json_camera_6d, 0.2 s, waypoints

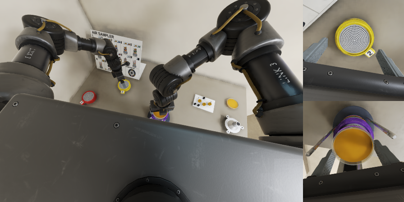R 50 60 579, 0 40 92, 100 -9 4, 86. L -232 -161 803, 0 40 92, 42 84 -36, 110. Base. Camera 751, 0 -40 -92
{"right": {"position": [0.050, 0.060, 0.579], "rotation": [-0.098, -0.913, 0.397, 0.995, -0.089, 0.041], "gripper": 0.086}, "left": {"position": [-0.232, -0.161, 0.803], "rotation": [0.909, -0.381, 0.168, 0.416, 0.835, -0.359], "gripper": 0.110}, "base": [0.000, 0.000, 0.000]}

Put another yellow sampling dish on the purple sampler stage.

{"right": {"position": [0.050, 0.069, 0.599], "rotation": [-0.098, -0.914, 0.393, 0.995, -0.089, 0.042], "gripper": 0.083}, "left": {"position": [-0.232, -0.161, 0.802], "rotation": [0.909, -0.381, 0.168, 0.416, 0.835, -0.360], "gripper": 0.110}, "base": [0.000, 0.000, 0.000]}
